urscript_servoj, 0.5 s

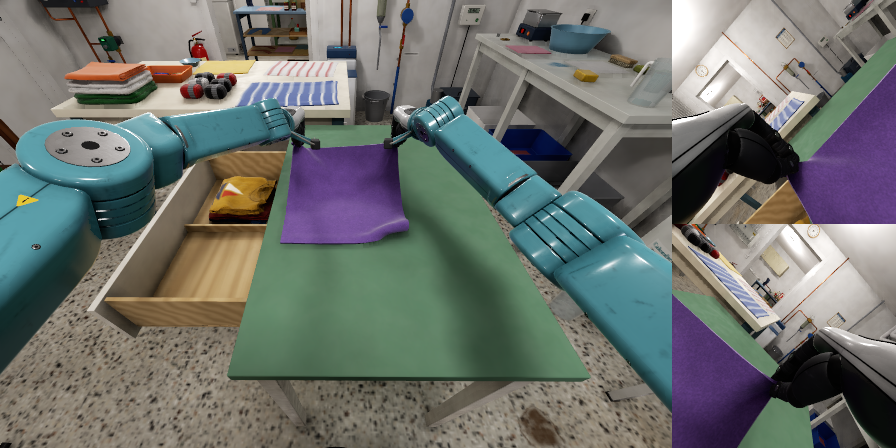R joints 82 12 -52 45 25 -41 28, 817 -162 958, 44 0 -90, 89 11 44, 0, tips 14 40 124, 21 51 126, 5 51 125. L joints 103 5 -115 38 54 -28 64, 817 100 957, 44 0 -90, -89 10 -44, 0, tips 15 -40 124, 21 -46 124, 6 -50 125. Torso joints 241. Base. Head 0 46. Camera 176 0 1296, 70 0 -72, 0 -100 0
servoj([1.4366, 0.2019, -0.9067, 0.7798, 0.4410, -0.7145, 0.4842]) # right
rq_move(255) # right
set_thumb([0.014, 0.040, 0.124]) # right
set_index([0.021, 0.051, 0.126]) # right
set_middle([0.005, 0.051, 0.125]) # right
servoj([1.7968, 0.0886, -2.0012, 0.6718, 0.9381, -0.4945, 1.1117]) # left
rq_move(255) # left
set_thumb([0.015, -0.040, 0.124]) # left
set_index([0.021, -0.046, 0.124]) # left
set_middle([0.006, -0.050, 0.125]) # left
set_torso([0.241])
set_base([0.000, 0.000, 0.0000])
set_head([0.0016, 0.8004])

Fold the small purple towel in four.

servoj([1.4198, 0.1745, -0.8959, 0.7122, 0.2783, -0.5401, 0.5846]) # right
set_thumb([0.019, 0.069, 0.110]) # right
set_index([0.019, 0.031, 0.116]) # right
set_middle([0.005, 0.040, 0.120]) # right
servoj([1.7505, 0.0719, -2.0015, 0.6361, 0.5808, -0.4447, 1.4077]) # left
set_thumb([0.019, -0.068, 0.111]) # left
set_index([0.018, -0.029, 0.116]) # left
set_middle([0.005, -0.040, 0.120]) # left
set_base([0.000, 0.000, -0.0001])
set_head([-0.0008, 0.7995])
